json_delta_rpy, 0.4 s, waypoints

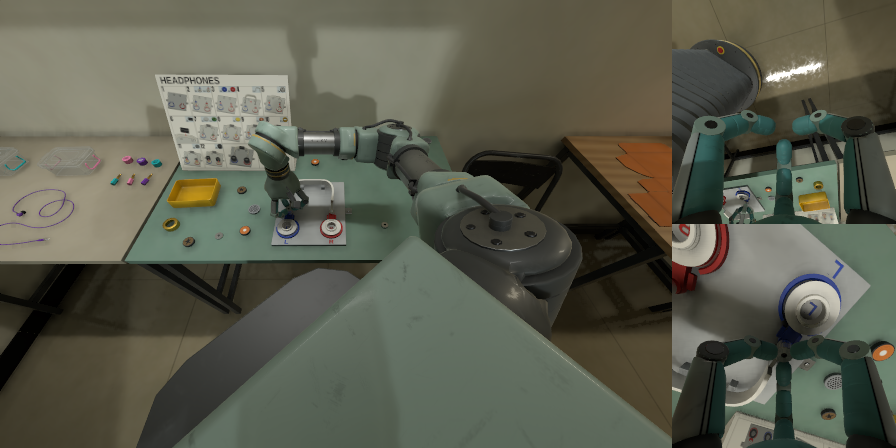R 496 -220 39, 0 0 -100, 63 77 0, 16, tips 0 -16 132, 15 8 132, -13 7 132. L 314 370 199, 0 0 -100, 42 91 0, 22, tips 0 19 133, 17 -10 132, -17 -9 133. Base. Head -41 55. Camera 79 -46 583, 42 -37 -82, -66 -75 0

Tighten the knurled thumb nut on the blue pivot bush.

{"right": {"position": {"x": -0.3, "y": 0.4, "z": 3.8}, "rotation": {"roll": 0.2, "pitch": -0.2, "yaw": 32.9}, "grip": 0.16, "thumb": {"thumb_x": 0.0, "thumb_y": -4.0, "thumb_z": 0.0}, "index": {"index_x": 3.0, "index_y": 2.0, "index_z": 0.0}, "middle": {"middle_x": -4.4, "middle_y": 2.6, "middle_z": -0.2}}, "left": {"position": {"x": 0.3, "y": 0.7, "z": -0.7}, "rotation": {"roll": -0.1, "pitch": -0.2, "yaw": -0.5}, "thumb": {"thumb_x": 0.0, "thumb_y": -0.9, "thumb_z": 0.0}, "index": {"index_x": 0.1, "index_y": -0.1, "index_z": -0.1}, "middle": {"middle_x": 0.3, "middle_y": 0.1, "middle_z": -0.1}}, "base": {"forward": 0.1, "left": 0.4, "turn_left": 0.0}, "head": {"pan": 0.1, "tilt": 0.0}}
